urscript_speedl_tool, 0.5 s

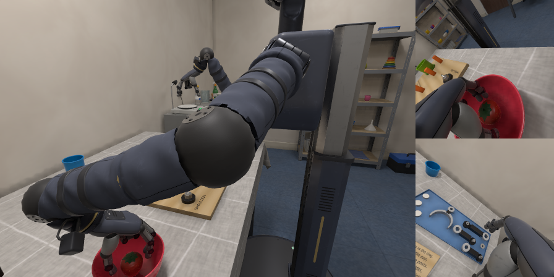R -107 127 1126, 0 100 0, -95 0 32, 96, tips 15 -12 123, 23 106 124, 6 106 125, -10 40 66, -21 39 59. L -181 400 346, 0 100 0, -80 0 -60, 60, tips 15 -9 124, 24 -83 125, 6 -85 125, -10 -40 66, -22 -39 60. Base. Camera 1185, -1 32 95, 100 2 0

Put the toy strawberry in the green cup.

speedl(in_tool([0.000, 0.000, 0.000, 0.00, 0.00, 0.00]), a=5) # right
rq_move(0) # right
set_thumb([0.000, 0.000, 0.000]) # right
set_index([0.000, 0.000, 0.000]) # right
set_middle([0.000, 0.000, 0.000]) # right
set_ring([0.000, 0.000, 0.000]) # right
set_little([0.000, 0.000, 0.000]) # right
speedl(in_tool([0.000, 0.000, 0.005, 0.00, 0.00, 0.00]), a=5) # left
rq_move(125) # left
set_thumb([0.000, -0.007, 0.000]) # left
set_index([0.000, 0.010, 0.000]) # left
set_middle([0.000, 0.010, 0.000]) # left
set_ring([0.000, 0.000, 0.000]) # left
set_little([0.000, 0.000, -0.002]) # left
set_base([0.000, 0.000, 0.000])
